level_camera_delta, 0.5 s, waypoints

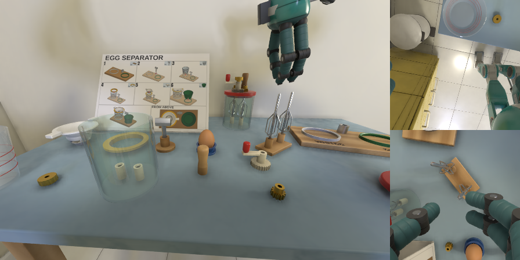R 191 2 332, 25 96 15, -7 17 -98, 27, tips 0 -25 145, 12 19 146, -12 19 146. L -406 -114 135, 0 100 0, 99 0 11, 126, tips 0 75 145, 12 -74 147, -12 -74 147. Base. Head -6 22. Camera 197, 0 38 93, 100 0 0

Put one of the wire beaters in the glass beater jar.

R499535501500500501482t500513498i500493499m500493499 L500500500
